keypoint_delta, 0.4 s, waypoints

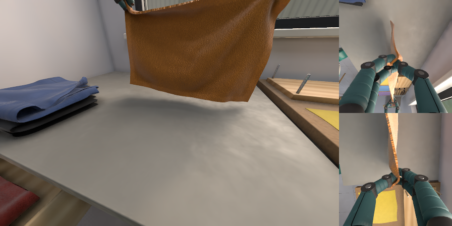R 236 -101 333, -24 96 14, 32 -6 95, 0, tips 0 -5 145, 12 4 146, -12 4 148. L -122 -105 448, 34 94 -3, 30 -8 95, 0, tips 0 2 144, 12 -8 148, -12 3 144. Base. Head 14 32. Camera 978, 0 52 85, 100 0 0

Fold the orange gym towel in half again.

R502508504500500500500500500t500531479i500477486m500472484 L498508504501500504499500496t500472480i500528484m500518489 B500500500 E500500
